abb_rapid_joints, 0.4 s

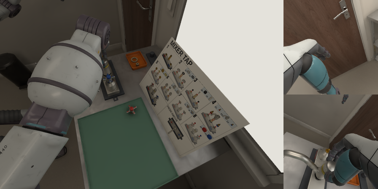R joints 139 49 -92 103 115 -62 -25, 724 -99 145, 0 -1 -100, 24 97 0, 31, tips 21 32 153, 34 82 155, 9 84 154. L joints 90 67 -19 108 69 -96 24, 706 475 205, 0 0 -100, -100 0 0, 119, tips 22 14 152, 30 -130 154, 6 -130 154. Torso joints 281. Base. Camera 691 -611 618, 23 47 -85, 91 -41 2
T_ROB_R: MoveAbsJ [139.2,49.1,-91.5,102.8,114.6,-62.3,-24.8], vmax, fine, tool0;
T_ROB_R: g_MoveTo 31.2;
T_ROB_R: Set_thumb [21.1,31.7,153.3];
T_ROB_R: Set_index [34.1,82.3,154.7];
T_ROB_R: Set_middle [8.8,84.5,154.4];
T_ROB_L: MoveAbsJ [90.3,67.1,-19.2,108.2,69.0,-96.0,24.4], vmax, fine, tool0;
T_ROB_L: g_MoveTo 119.0;
T_ROB_L: Set_thumb [21.5,13.7,151.9];
T_ROB_L: Set_index [29.9,-129.7,153.6];
T_ROB_L: Set_middle [5.8,-130.2,154.5];
Set_torso [280.7];
Set_base [0.0,0.0,0.0];

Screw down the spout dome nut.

T_ROB_R: MoveAbsJ [147.7,51.0,-100.0,113.8,88.9,-56.8,26.7], vmax, fine, tool0;
T_ROB_R: g_MoveTo 15.6;
T_ROB_R: Set_thumb [24.0,53.6,147.3];
T_ROB_R: Set_index [32.3,70.4,151.7];
T_ROB_R: Set_middle [8.1,73.4,150.4];
T_ROB_L: MoveAbsJ [90.2,67.1,-19.3,108.2,68.9,-96.0,24.4], vmax, fine, tool0;
Set_base [0.0,0.1,0.0];
